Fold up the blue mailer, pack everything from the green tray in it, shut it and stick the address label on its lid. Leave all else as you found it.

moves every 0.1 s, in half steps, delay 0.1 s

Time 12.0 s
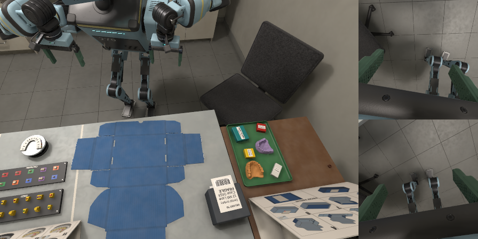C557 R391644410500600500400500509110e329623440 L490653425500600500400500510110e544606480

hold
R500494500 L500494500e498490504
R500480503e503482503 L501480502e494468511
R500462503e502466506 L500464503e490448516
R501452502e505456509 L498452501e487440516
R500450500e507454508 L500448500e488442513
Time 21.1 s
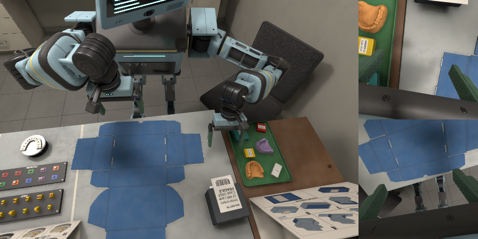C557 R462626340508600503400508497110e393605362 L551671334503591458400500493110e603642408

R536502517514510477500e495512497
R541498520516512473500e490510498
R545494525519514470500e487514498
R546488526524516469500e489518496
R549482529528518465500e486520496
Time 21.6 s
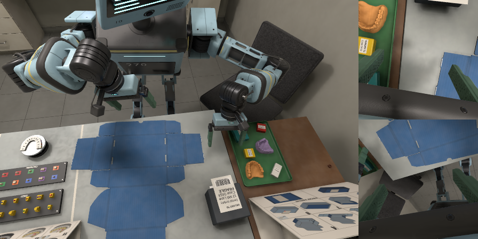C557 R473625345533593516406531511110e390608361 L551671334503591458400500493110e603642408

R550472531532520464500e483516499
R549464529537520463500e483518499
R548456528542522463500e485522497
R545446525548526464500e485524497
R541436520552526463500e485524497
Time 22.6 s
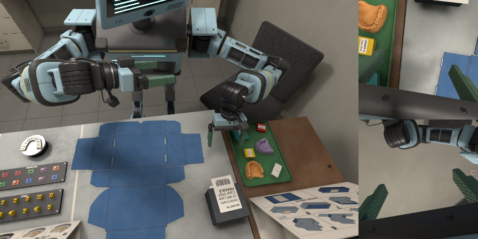C557 R494594354590518539457531585110e382619360 L551671334503591458400500493110e604642408

R488416452583522468500e479530503
R481424438587522470500e477532504
R473436426590520470500e481528503
R467448415593518470500e478526505 L500498500
R462468406594516472500e483524504
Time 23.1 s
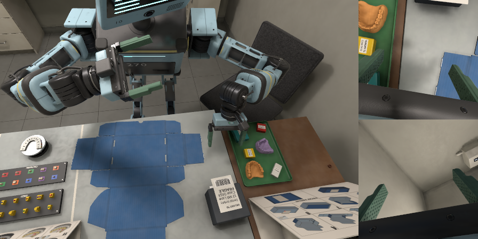C557 R489573338594468512476464590110e376627361 L551671334503591458400500493110e603642408

R459492398597514475500
R460510395600512475500
R460532395600512475500
R461554399598512476500
R463576405600514478500
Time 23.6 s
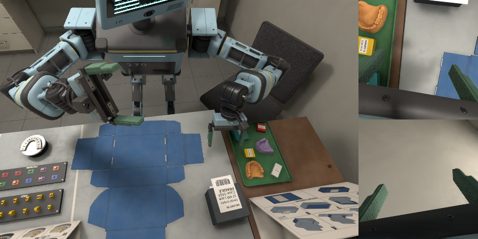C557 R478576311583458462468410530110e371631363 L551671334503591458400500493110e604642408

R464594412598516479500e487502506
R463606424595518479500e487496506
R461616436594522480500e485494507
R457626450591526480500e485488507
R453630467588530482500e485490507
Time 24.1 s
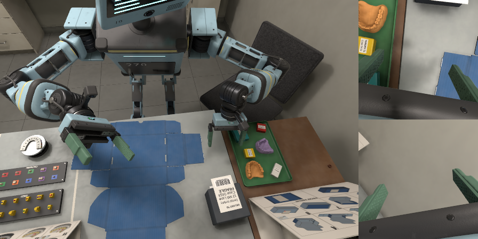C557 R468604290567496426448426457110e367632365 L551671334503591458400500493110e604642408

R449628481582534485500e491488505
R447624493578536486500e491490505
R444618506572538488500e490486506
R442614516566540491500e491492505
R441598524559540494500e491492505
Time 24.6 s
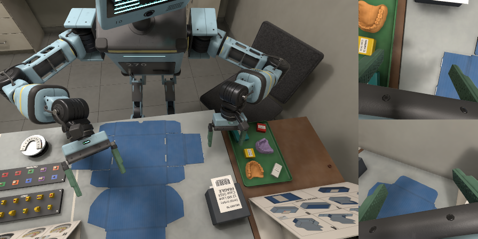C557 R453638287543546422422476443110e363630367 L551671334503591458400500493110e604642408

R444592530554538498500e495488504
R445580534548538498500e495488504
R448568537543536500500e495490504
R450562537537532503500e493500504 L500504500500500500500
R459546535531530502500e498492501 L500498500
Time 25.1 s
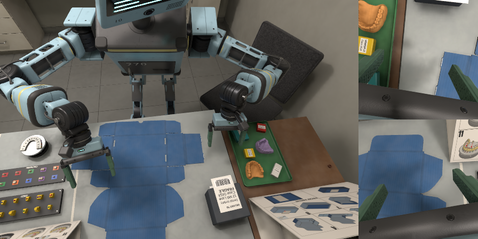C557 R438660297519577439405499469110e361628368 L551671334503591458400500493110e604641408

R463542534530526504500e498492501
R469528529522522505500
R473528526518518503500
R480516520513514502500
R486510512510510502500
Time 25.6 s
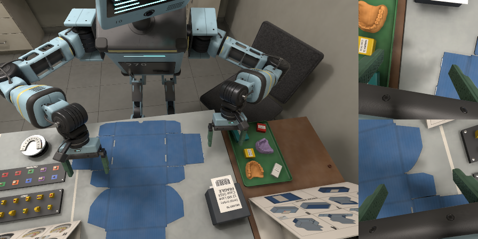C557 R429670305505589455400501490110e360627369 L551671334503591458400500493110e604642408

R494506508
hold
hold
R500502497503500500486 L493502495503500500486
R503512497517500501500 L454512474515500503500
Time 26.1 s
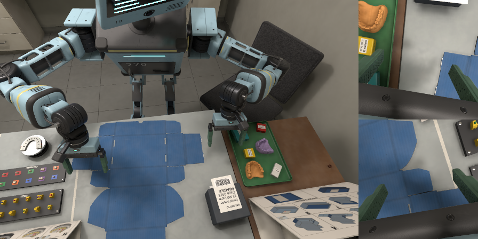C557 R427671306503591458400500494110e360627369 L551671334503591458400500493109e604642408

R505522496531500499475 L410522451531502505480
R505528496538498499500 L388528438539502506500
R505530496540498497489e541504478 L385528440539502506488e385504385
R506530498536500498500 L389528445535500507500e382498403
R505534496531500499500 L394532444529500506500e381498420
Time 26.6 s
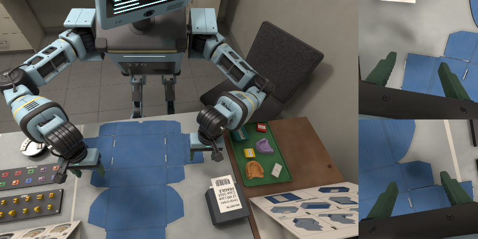C557 R429677305504599487400503494072e368628365 L525677321497599487400497494071e583644382

R503552495521500500500 L401552443518500503500
R502564493510500499500 L415562447507500502500
R502542496 L450544469
R502514499498500501503 L484516490498500501503
L502500499497500500500
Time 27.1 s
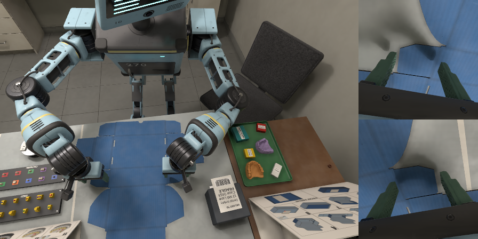C557 R429689304505600501400505494072e375634361 L505689309495600500400495494073e556647368

R501500502500500500495 L503500500497500500496
R500500500 L502500499
L502500499500500500500
hold
L500500500
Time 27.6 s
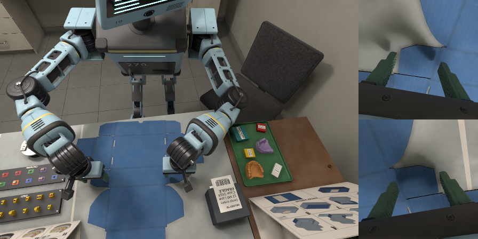C557 R430689304504600501400504494070e375634361 L505689309495600500400495494070e556647368

hold
R498502501 L498504501
R499516511499498498500 L499518508500498500500
R500532518499496498500 L499530517500496500500
R500532513500496500500 L499530514
R501520504 L501520504
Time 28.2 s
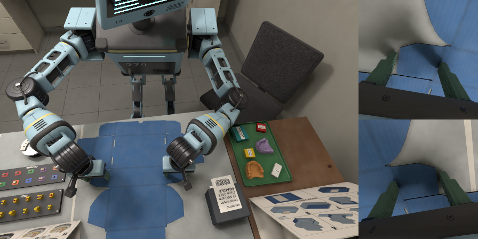C557 R430693307505600500400505492070e373636362 L505693312495600499400495492070e557649369

R501510502 L500512500
hold
hold
R510506502 L493508498
R517504501 L486506499
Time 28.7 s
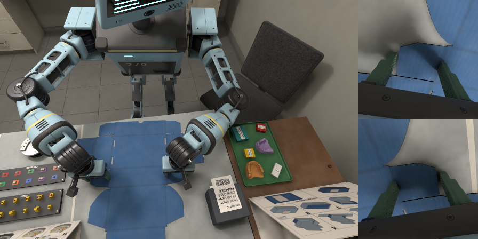C557 R430694307504600500400504492070e373637362 L505694312496600499400496492070e557650369

R517502501 L485504497
R514498501500500497500 L489502499
R514494501500500503500 L489496499500500494500
R515486503499498511500e522478492 L489488499501500486500
R517478504499498520500 L486480499501500480500
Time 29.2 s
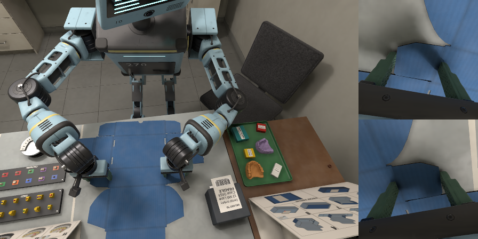C557 R431693307499600500400499492071e375637361 L504693312500600500400500491072e555649368

R521472503498500523500 L482474500502502477500
R525472502497500515500 L476470500501502483500e456468485
R525474502500498503500 L475472498e474466491
R504486502503498485500 L494486500497500515500e524482503
R480504499502498469500 L518506503496500532500e568510518
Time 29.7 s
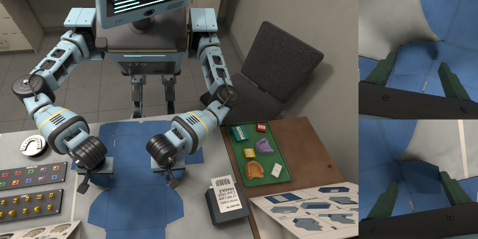C557 R433686307485599499401485492071e384630359 L501686311515599501402515492072e546641365

R473530497503500463500 L527530503497500537500e575534525
R485542497503500466500 L517540501497502534500e560540527
R503530500502500472500 L494530500498502528500e534530518
R516502500502500477490 L483504499498500523490
R514476501502500475500 L486476499498500525500
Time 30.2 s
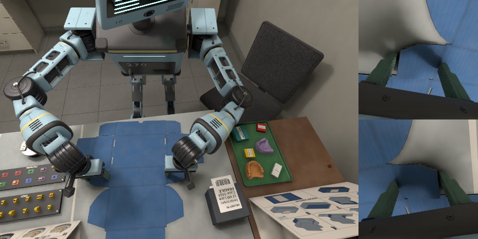C557 R431692307514599501401514492070e370637363 L504692312486599499401486492070e561648370

R507462502502500472473 L494462500499500530479
R513460502502498477500 L489460499498500523500
R514468501501500489480 L486468499498500510479
R524466500500500503500 L475466498499500498500
R541466504499500508493 L458466497501500492492
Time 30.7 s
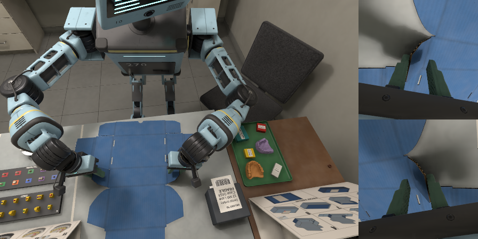C557 R433683307530595502405530492026e366637365 L502684311470595497405470492026e565648372

R555480506 L446480496
R561500506500500497500 L441498496500500503500
R562516505503500482500e520518493 L439516494500500518500
R559530504502500469500e503534500 L442530494498500531500
R547542502502500469500 L452542496496500532500
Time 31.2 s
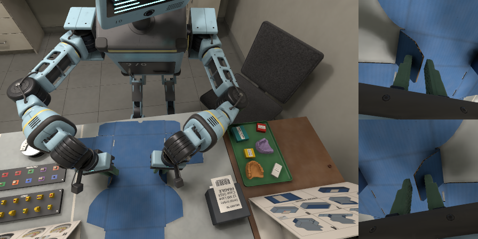C557 R448682308535594503407535492023e374636362 L487682310465594497407465492022e555647368

R531546502502500472500 L466546497498500528500
R517530501501500483500 L485532497499500517500
R503508500500500497500 L497508500500500503500
R489474499499500511500 L511476501501500489500
R475450498497500524500 L525450502502500475500e494444484
